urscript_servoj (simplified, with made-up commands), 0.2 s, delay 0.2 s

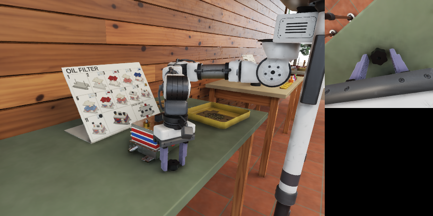R joints -9 86 -92 120 85 -90 -29, 392 394 19, 0 1 -100, 37 93 1, 50. Torso joints 589. Base. Camera 96 832 346, 59 -76 -29, -79 -62 2
servoj([-0.1534, 1.4992, -1.6027, 2.0916, 1.4874, -1.5763, -0.5122])
rq_move(139)
set_torso([0.589])
set_base([0.000, 0.000, 0.0000])

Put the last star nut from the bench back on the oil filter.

rq_move(197)
